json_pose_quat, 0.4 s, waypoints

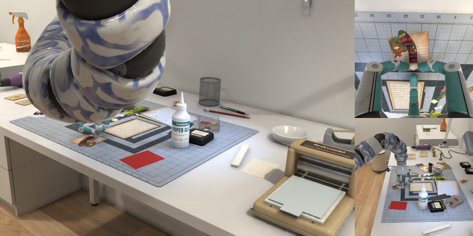R 535 314 10, 0 0 -100, 48 87 0, 21, tips 0 -20 133, 16 10 133, -15 9 133. Camera -127 -500 415, 75 58 -32, 62 -78 3
{"arm": {"position": [0.535, 0.314, 0.010], "rotation": [0.001, -0.250, -0.968, 0.000], "gripper": 0.021, "thumb": [0.000, -0.020, 0.133], "index": [0.016, 0.010, 0.133], "middle": [-0.015, 0.009, 0.133]}}

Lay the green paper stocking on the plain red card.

{"arm": {"position": [0.572, 0.331, 0.040], "rotation": [0.001, -0.317, -0.948, 0.000], "gripper": 0.033, "thumb": [0.000, -0.025, 0.133], "index": [0.020, 0.012, 0.133], "middle": [-0.021, 0.012, 0.133]}}
